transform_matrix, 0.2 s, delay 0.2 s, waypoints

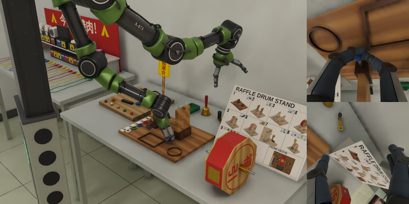R 745 -63 321, 46 8 -88, 87 -26 43, 126, tips 0 -75 146, 12 74 147, -12 74 147. L 448 -6 45, 27 -4 -96, 6 100 -3, 2, tips 0 15 146, 12 6 141, -12 -13 146. Base. Camera -217 -1250 905, 39 82 -43, 90 -44 -3
right matrix: 0.198 0.865 0.461 0.745 0.962 -0.262 0.077 -0.063 0.188 0.428 -0.884 0.321; gripper: 0.126; thumb: 0.000 -0.075 0.146; index: 0.012 0.074 0.147; middle: -0.012 0.074 0.147
left matrix: -0.962 0.056 0.269 0.448 0.046 0.998 -0.043 -0.006 -0.271 -0.029 -0.962 0.045; gripper: 0.002; thumb: 0.000 0.015 0.146; index: 0.012 0.006 0.141; middle: -0.012 -0.013 0.146
base: 0.000 0.000 0.000

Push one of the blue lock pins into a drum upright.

right matrix: 0.200 0.868 0.454 0.745 0.962 -0.261 0.075 -0.062 0.184 0.422 -0.888 0.321
left matrix: -0.961 0.041 0.274 0.455 0.032 0.999 -0.038 -0.004 -0.275 -0.028 -0.961 0.046; gripper: 0.000; thumb: 0.000 0.001 0.140; index: 0.012 0.007 0.140; middle: -0.012 0.008 0.136
